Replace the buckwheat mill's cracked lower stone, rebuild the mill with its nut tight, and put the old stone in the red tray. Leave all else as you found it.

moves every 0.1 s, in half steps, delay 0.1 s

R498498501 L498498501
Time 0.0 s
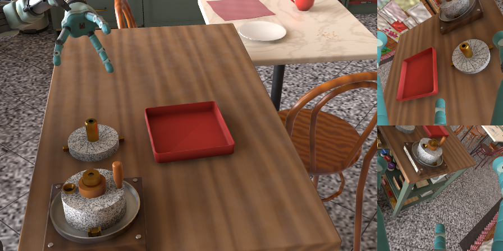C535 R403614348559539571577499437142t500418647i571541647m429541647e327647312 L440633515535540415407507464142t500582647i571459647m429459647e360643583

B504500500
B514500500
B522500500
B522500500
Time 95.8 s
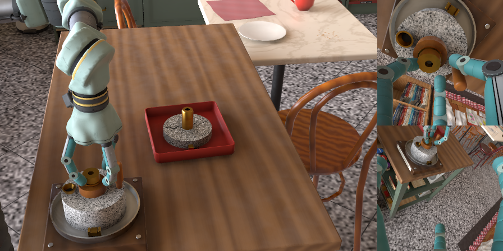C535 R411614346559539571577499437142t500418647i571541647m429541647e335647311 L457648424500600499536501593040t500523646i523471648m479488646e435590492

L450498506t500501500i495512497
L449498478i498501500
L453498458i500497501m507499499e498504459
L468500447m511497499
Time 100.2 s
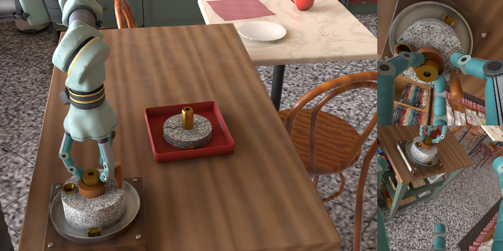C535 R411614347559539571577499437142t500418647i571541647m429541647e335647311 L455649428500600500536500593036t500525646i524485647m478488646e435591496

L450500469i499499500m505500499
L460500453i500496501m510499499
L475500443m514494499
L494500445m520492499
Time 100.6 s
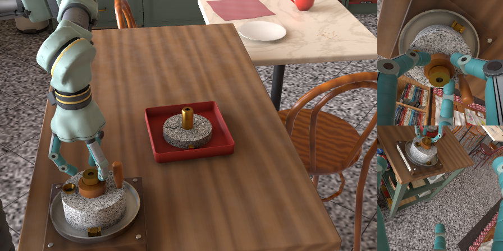C535 R412614347558539571577499437142t500418647i571541647m429541647e335647311 L450649425501600500535499594042t500525646i521489646m463497647e435589494

L520500459m518497497
L543498475m504498499
L560500487t500489497m498499500
L556502502t500484496
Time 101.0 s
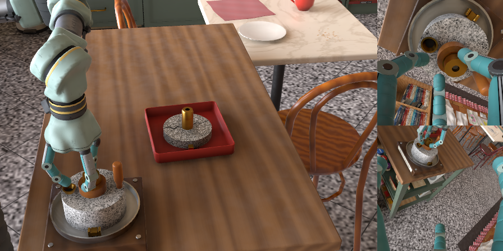C535 R410613348559539571577499437142t500418647i571541647m429541647e335647311 L451649419500600501536499593040t500537649i522487646m482488646e434590486

L542500522t500484496m497500501
L521496543
L504494558t500501500
L487496562t500505502
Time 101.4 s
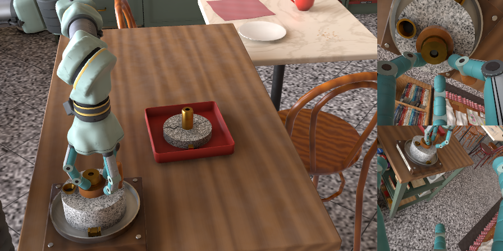C535 R411614346559539571577499437142t500418647i571541647m429541647e335647311 L459650419499600500537500593033t500520645i522482647m479487647e435592486

L472498558i500510500
L463498542i498517499
L453498518t500501500i494516497
L448498489i498507499
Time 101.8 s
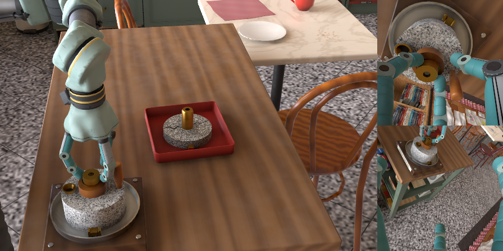C535 R411614347559539571577499437142t500418647i571541647m429541647e335647311 L455649428500600500536500593036t500525647i523483647m478487647e435591496

L451500468i501501500
L460500453i501498501m510497499
L475498443m514491498
L494498445m520489498
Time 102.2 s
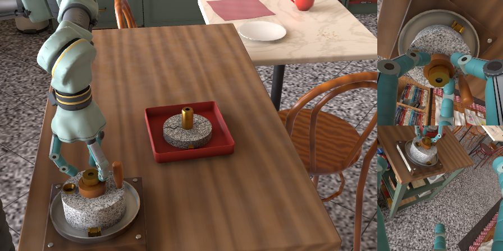C535 R412614347558539571577499437142t500418647i571541647m429541647e335647311 L450649425501600500535499594042t500525647i521489646m463498647e435589494

L519498457m518495496
L543498475m503500500
L558500488t500489498m497501501
L556502502t500484496
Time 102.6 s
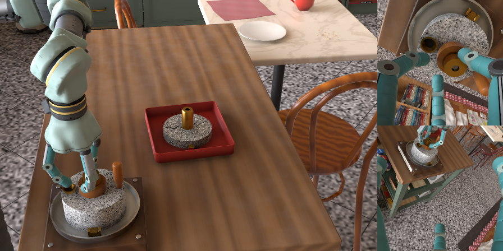C535 R410614348559539571577499437142t500418647i571541647m429541647e335647311 L451649419500600501536499593040t500537649i521488647m483486645e434590486

L542500522t500484496
L521496543
L504494558t500501500
L487496562t500505501i500505499
